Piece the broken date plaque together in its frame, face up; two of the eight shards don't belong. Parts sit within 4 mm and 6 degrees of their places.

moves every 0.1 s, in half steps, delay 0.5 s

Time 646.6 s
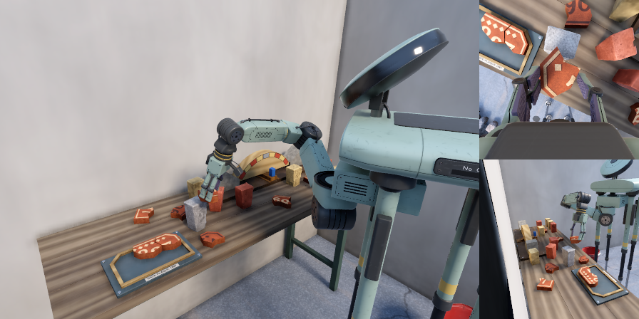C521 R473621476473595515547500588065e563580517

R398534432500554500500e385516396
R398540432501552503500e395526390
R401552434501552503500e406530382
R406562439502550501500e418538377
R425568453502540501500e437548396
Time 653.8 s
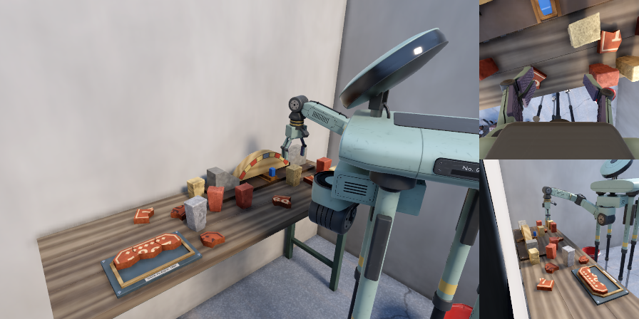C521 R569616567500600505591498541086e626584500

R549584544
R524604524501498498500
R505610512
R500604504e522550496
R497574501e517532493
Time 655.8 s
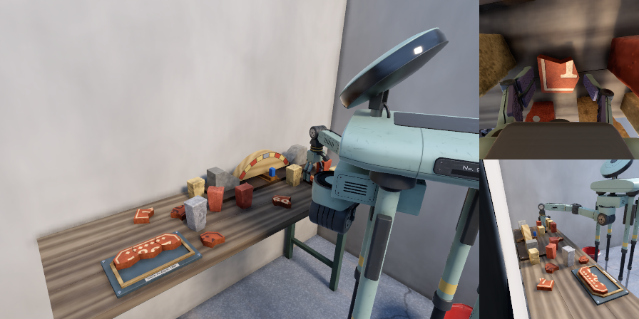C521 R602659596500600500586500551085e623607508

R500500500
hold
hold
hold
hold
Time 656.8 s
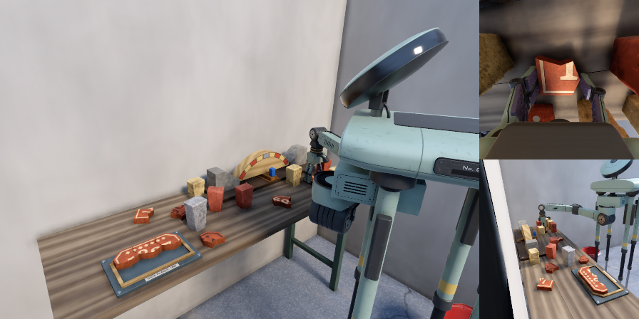C521 R602660596500600500586500551070e623608508

R497390496e478438502
R492394489
R475408466
R455436440
R436456416500498500500e547478459
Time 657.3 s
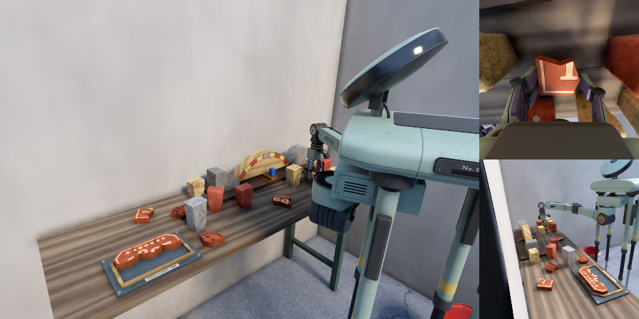C521 R602653596500600500586500551070e622604509

R425472403e545482458
R418486395497498501500e537488465
R414494393497498501500e529492470
R415496396497498501500e520496479
R414500398496498503500e512496486
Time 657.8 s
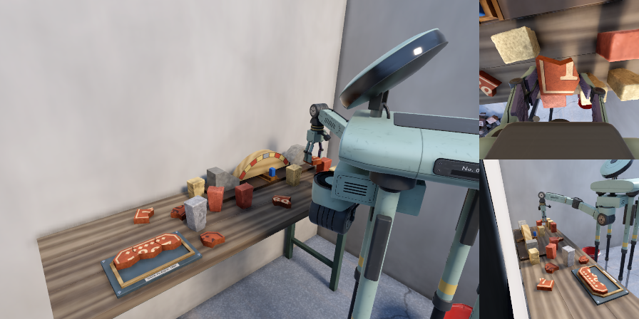C521 R597628589500600501586500551070e623592506

R411504398496496503500e505492491
R408504397e498492499
R407506398499498502500e490488506
R406508400499498502500e480484512
R406508400e470480518
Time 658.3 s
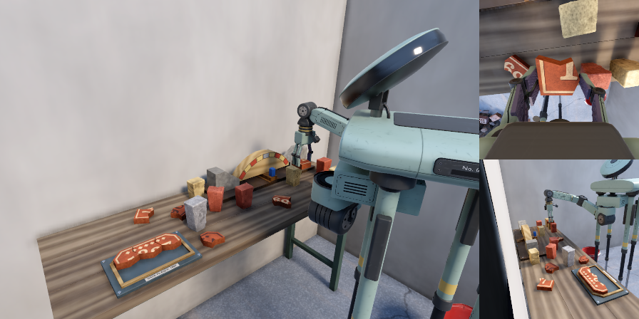C521 R575623562501600501585499552070e632588496

R406508400497498501500e460478524
R405510402497496501500e450476530
R403512405e440478536
R401512404499498502500e424500553
R400512406499498502500
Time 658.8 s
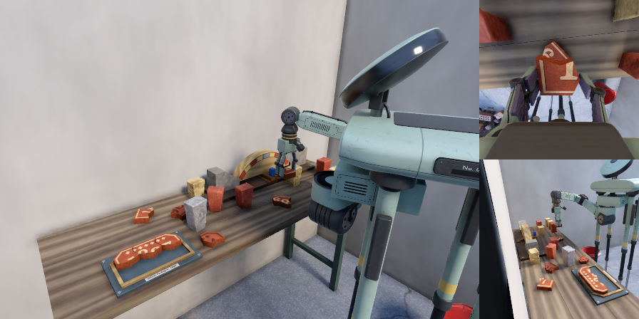C521 R552625535500600501584499554070e631585496

R399512408e396510558
R399512408499498502500e386506553
R399514408499496502500e373514548
R397514409e363510536
R398514411498498504500e362508521
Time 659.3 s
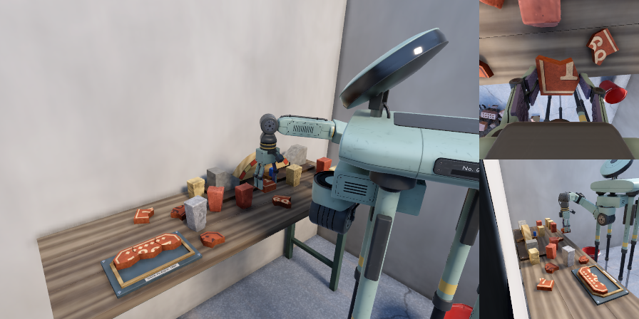C521 R527628509501600501583499556070e616579505

R398514411498498504500e356516511
R395516412499498502500
R392518413499498502500
R391516415499498502500e362506470
R393516416499496502500e365526464
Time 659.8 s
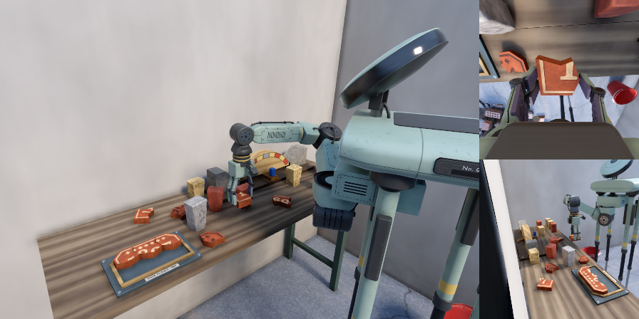C521 R500631484501600501581499558070e583580517

R394518419e372528455
R394520419e383518442
R390520417498498504500e389512432
R390520421e397514425
R387522422499498502500e400518415
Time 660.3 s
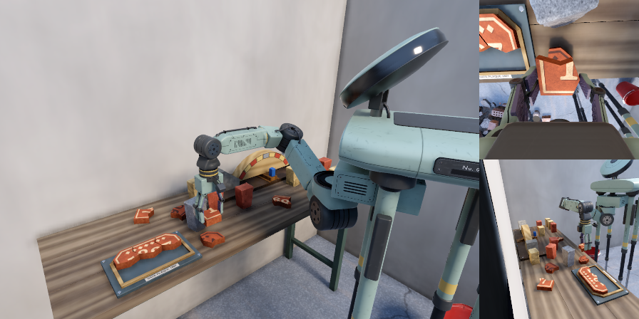C521 R473635461501600500580499559070e545582514

R390524426501498503500e407520407
R395526428e420522408
R410528439500498504500e436522416
R438526460
R464522478
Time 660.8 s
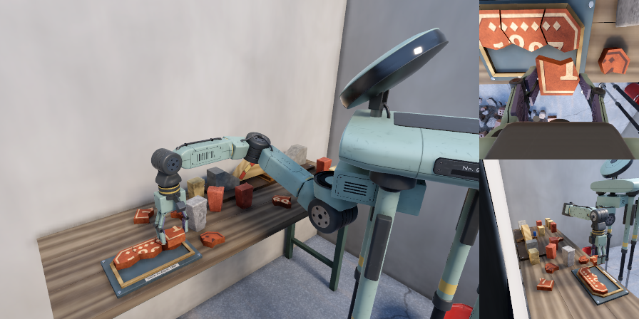C521 R445640440501600500579499561070e513587497

R484514492499498502500
hold
hold
hold
R500506500500502500500
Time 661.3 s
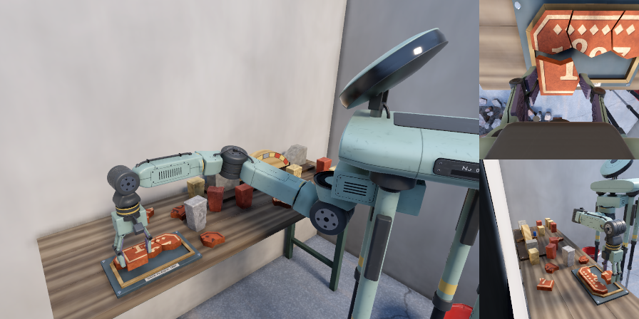C521 R421647423501600500578499562070e494592475

R498512499
R498518499
R500520500
R501522503
R500520504
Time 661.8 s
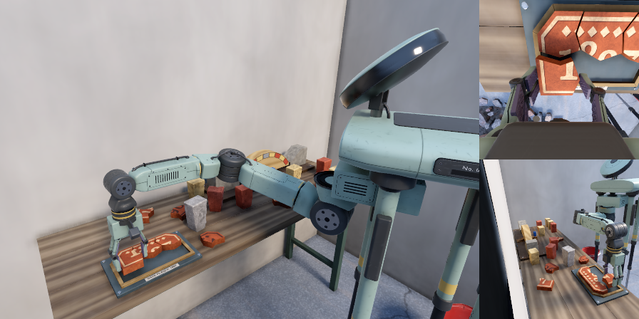C521 R419649422500600500578500563070e493594474

R498516504
R499512502
R499508497
R500504496
R500502496
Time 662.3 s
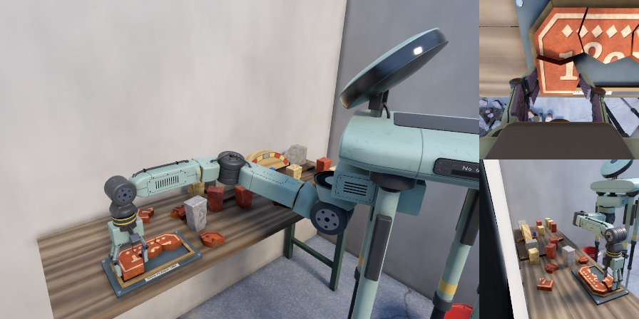C521 R419654422500600500578500562070e493596474

hold
hold
R500500500500500500510
R500500500500500500509
hold
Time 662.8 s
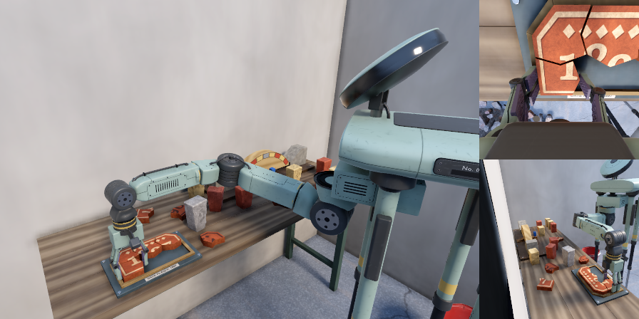C521 R419657422500600500578500562070e492598474

hold
R500498500
R500486500
R499474502
R498470517501494503500e508480506
R494474537500486504500e515480519
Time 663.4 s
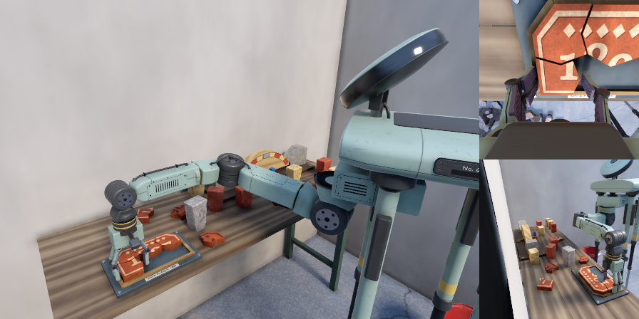C521 R419657422500600500578500562079e492598474

R487476568500476509500
R481482594501466512511
R478486613501460514500
R475490623502456517500e542504561
R474494625502454517500e542506557
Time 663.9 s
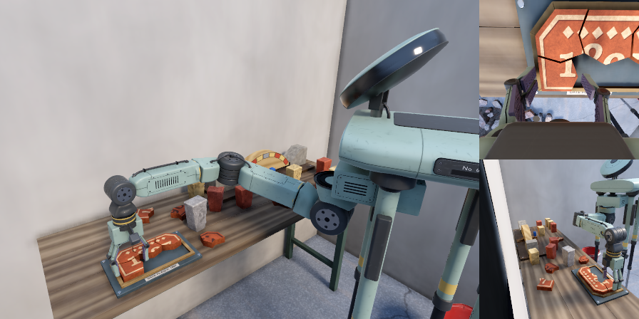C521 R419653423499600500577501564079e493596475

R475496627505454516500e541512551
R476498626507454517500e537516545
R475502627508454518500e536516539
R475504627510454519500
R475508620511456517500
